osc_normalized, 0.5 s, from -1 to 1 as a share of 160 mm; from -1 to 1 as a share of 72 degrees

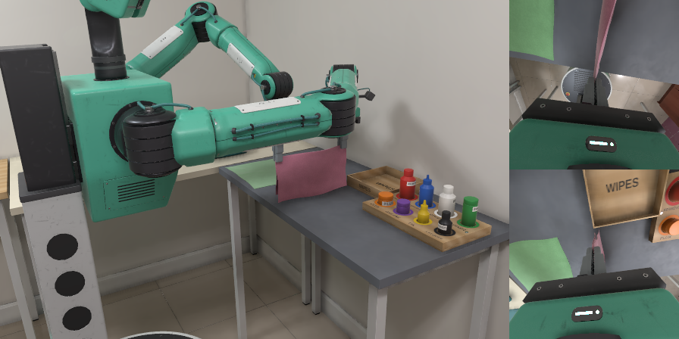R 717 -11 140, 0 -1 -100, 0 -100 1, 3. L 487 -9 140, -1 1 -100, -1 -100 -1, 2. Base. Camera -132 -1101 546, 42 85 -33, 89 -46 -5

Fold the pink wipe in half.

[-0.008, -0.462, -0.329, 0.000, 0.000, 0.005, 0.90, 0.002, -0.462, -0.323, -0.001, 0.000, 0.005, 0.99, 0.000, 0.000, 0.000]
